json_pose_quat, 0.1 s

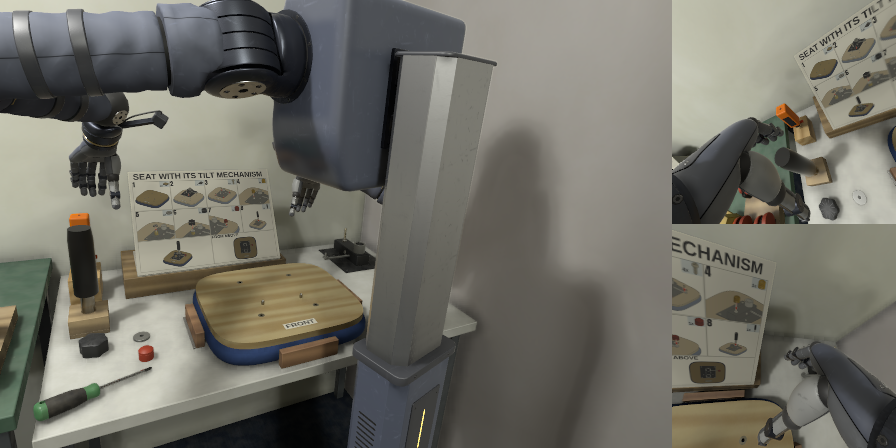R 473 -212 233, 4 25 -97, 73 -67 -15, 96, tips 15 -12 123, 21 106 124, 4 106 125, -13 107 122, -28 104 102. L 480 286 330, 0 0 -100, -100 0 0, 96, tips 15 12 123, 21 -106 124, 4 -106 125, -13 -107 122, -28 -104 102. Base. Camera -452 533 589, 67 -67 -31, -69 -72 8
{"right": {"position": [0.473, -0.212, 0.233], "rotation": [0.110, -0.911, -0.392, -0.068], "gripper": 0.096, "thumb": [0.015, -0.012, 0.123], "index": [0.021, 0.106, 0.124], "middle": [0.004, 0.106, 0.125], "ring": [-0.013, 0.107, 0.122], "little": [-0.028, 0.104, 0.102]}, "left": {"position": [0.480, 0.286, 0.330], "rotation": [0.000, 0.707, -0.707, 0.000], "gripper": 0.096, "thumb": [0.015, 0.012, 0.123], "index": [0.021, -0.106, 0.124], "middle": [0.004, -0.106, 0.125], "ring": [-0.013, -0.107, 0.122], "little": [-0.028, -0.104, 0.102]}, "base": [0.000, 0.000, 0.000]}

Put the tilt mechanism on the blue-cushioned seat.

{"right": {"position": [0.436, -0.238, 0.200], "rotation": [0.088, -0.931, -0.351, -0.054]}, "left": {"position": [0.480, 0.287, 0.330]}}
